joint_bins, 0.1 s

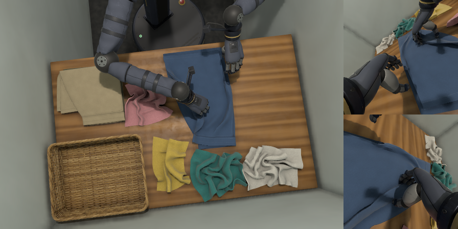R joints 47 58 -49 96 69 -65 0, 556 -309 29, -12 -6 -99, 86 49 -13, 60, tips 15 9 125, 21 84 125, 4 85 126, -13 85 122, -27 87 109. L joints 74 12 -83 102 39 -74 61, 515 -106 102, 9 -5 -99, -86 49 -10, 60, tips 15 -9 124, 21 -85 126, 4 -84 126, -13 -85 122, -28 -87 109. Torso joints 640. Base. Camera 609 -501 1169, -7 6 -100, 65 76 0

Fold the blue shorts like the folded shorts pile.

127 131 129 127 132 128 126 159 128 128 128 128 128 128 128 128 128 128 128 128 128 128 128 128 128 128 128 128 128 128 160 128 128 128 128 128 128 128 128 128 128 128 128 128 128 128 128 128 128 128
